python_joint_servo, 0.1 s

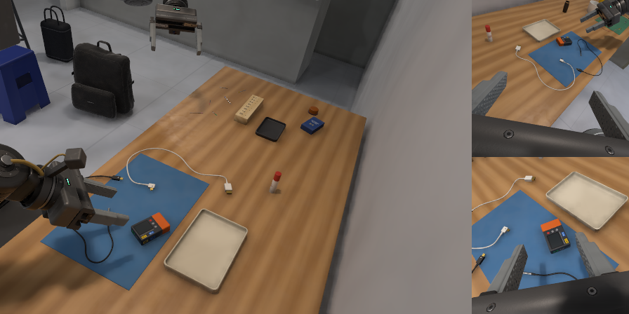R joints 57 36 -39 94 -66 -17 -109, 662 -170 911, 52 59 -62, 77 -64 3, 65. L joints 55 62 -28 112 -65 13 -101, 550 284 1031, 44 -75 -49, -86 -52 2, 110. Torso joints 648. Camera 935 -526 1425, -15 76 -64, 93 33 18
right.servo_j([1.000, 0.630, -0.689, 1.644, -1.153, -0.303, -1.904])
right.gripper.move(0.065)
left.servo_j([0.962, 1.087, -0.488, 1.955, -1.129, 0.231, -1.756])
left.gripper.move(0.110)
torso.move(0.648)

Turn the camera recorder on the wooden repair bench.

right.servo_j([1.048, 0.522, -0.762, 1.381, -1.115, -0.201, -2.126])
left.servo_j([0.962, 1.087, -0.488, 1.955, -1.129, 0.232, -1.756])
